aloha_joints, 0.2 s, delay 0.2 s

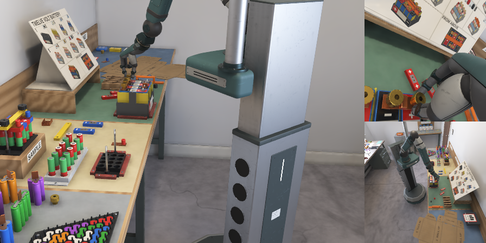R joints -14 37 121 -15 0, 556 142 953, 0 -1 -100, 97 25 0, 7, tips 12 30 125, 18 60 126, 7 45 70. Torso joints 746. Base. Camera -884 1055 1431, 71 -60 -37, -63 -77 4
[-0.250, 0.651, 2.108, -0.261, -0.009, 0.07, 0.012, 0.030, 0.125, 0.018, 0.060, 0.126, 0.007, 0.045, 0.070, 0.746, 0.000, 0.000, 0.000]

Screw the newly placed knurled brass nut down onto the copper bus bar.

[-0.249, 0.650, 2.108, -0.261, -0.009, 0.15, 0.017, 0.024, 0.124, 0.015, 0.066, 0.125, 0.007, 0.045, 0.069, 0.746, 0.000, 0.000, 0.000]
